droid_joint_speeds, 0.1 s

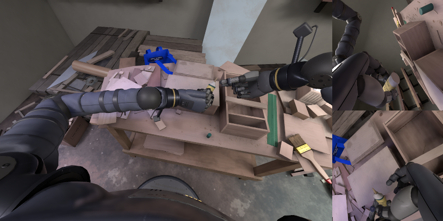R joints 62 62 -52 126 -99 68 -52, 485 -123 1002, 7 91 -41, 61 -36 -71, 30, tips 15 16 124, 15 77 125, 6 44 74, -10 40 66, -22 39 60. L joints 55 38 -74 127 31 -24 -49, 462 -73 960, 84 -51 -21, 52 85 0, 13, tips 16 -26 125, 15 -63 126, 6 -45 63, -10 -43 56, -22 -42 51. Torso joints 617. Camera 120 14 1317, 56 11 -82, 19 -98 0

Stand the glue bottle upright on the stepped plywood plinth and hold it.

[-0.04, -0.01, -0.03, 0.02, -0.06, -0.03, 0.03, 0.69, 0.000, 0.000, 0.000, 0.000, 0.000, 0.000, 0.000, 0.000, 0.000, 0.000, 0.000, 0.000, 0.000, 0.000, 0.000, 0.00, 0.00, 0.00, 0.00, 0.00, 0.00, 0.00, 1.00, 0.000, 0.000, 0.000, 0.000, 0.000, 0.000, 0.000, 0.000, 0.000, 0.000, 0.000, 0.000, 0.000, 0.000, 0.000, 0.000]
